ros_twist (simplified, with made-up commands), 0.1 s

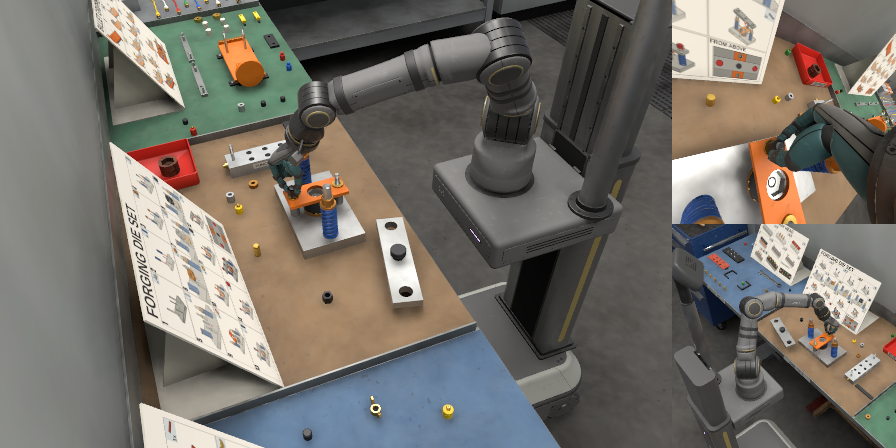R 524 -31 93, -11 15 -98, 61 -77 -19, 5, tips 13 27 104, 14 53 105, 6 37 53. Base. Camera 691 847 825, -20 -70 -69, -94 33 -5

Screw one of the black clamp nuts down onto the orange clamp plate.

twist: {linear: {x: -0.004, y: -0.003, z: 0.002}, angular: {x: -0.03, y: 0.01, z: -2.08}}
gripper: {position: 0.000}
thumb: {thumb_x: 0.000, thumb_y: 0.000, thumb_z: 0.000}
index: {index_x: 0.000, index_y: 0.000, index_z: 0.000}
middle: {middle_x: 0.000, middle_y: 0.000, middle_z: 0.000}
cmd_vel: {linear: {x: 0.000, y: 0.000}, angular: {z: 0.00}}
